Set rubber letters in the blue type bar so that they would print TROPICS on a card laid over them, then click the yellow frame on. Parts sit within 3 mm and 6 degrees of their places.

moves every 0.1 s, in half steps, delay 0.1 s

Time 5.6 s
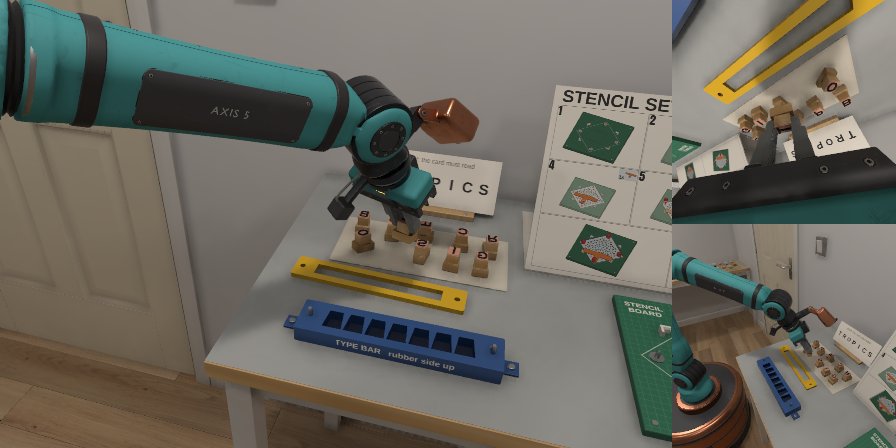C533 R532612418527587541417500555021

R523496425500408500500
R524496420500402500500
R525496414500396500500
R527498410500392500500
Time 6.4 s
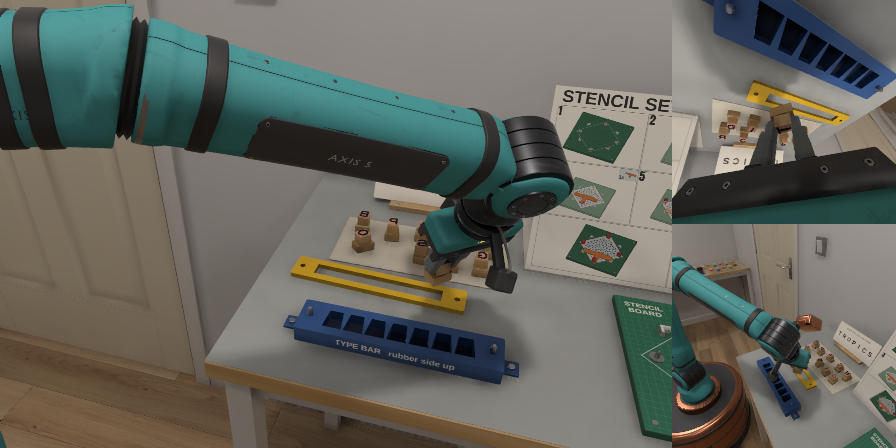C533 R541612390473587541418502442021

R528500408498392501500
R526510409497396502500
R523522418497406502500
R516536441496432501500
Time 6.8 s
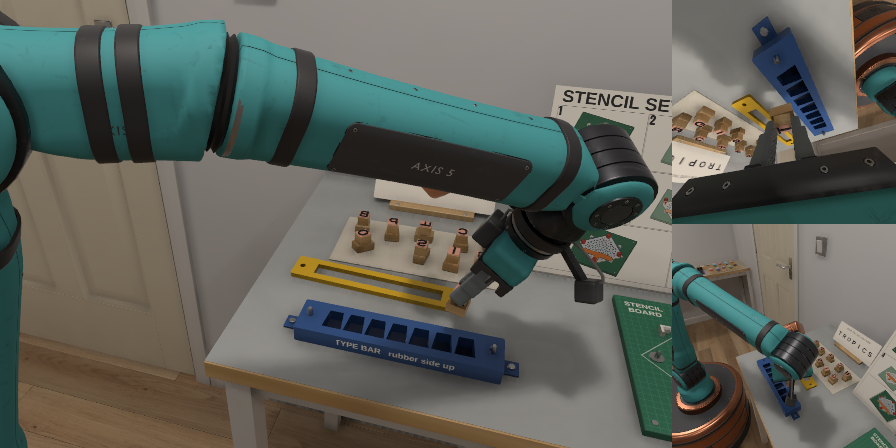C533 R545614376455587520461502408021

R510544467496460501500
R503540486497482499500
R499530496
hold
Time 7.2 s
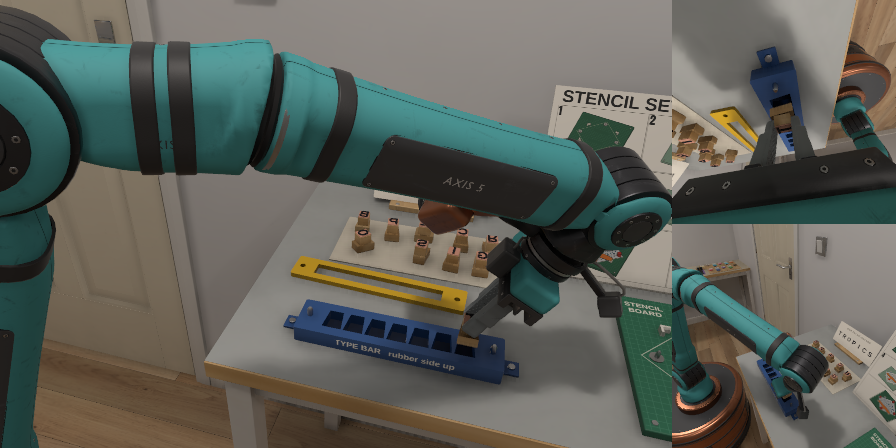C533 R546620373453587514472500404021

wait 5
R498498501
hold
hold
R498498501
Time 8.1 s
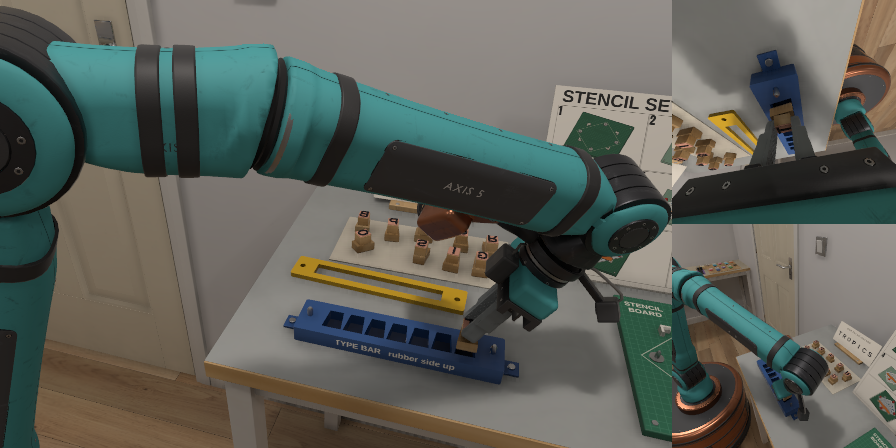C533 R546621373453587514472500404021

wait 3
R497502499
R497506499498500501500
R497510499
R497512499
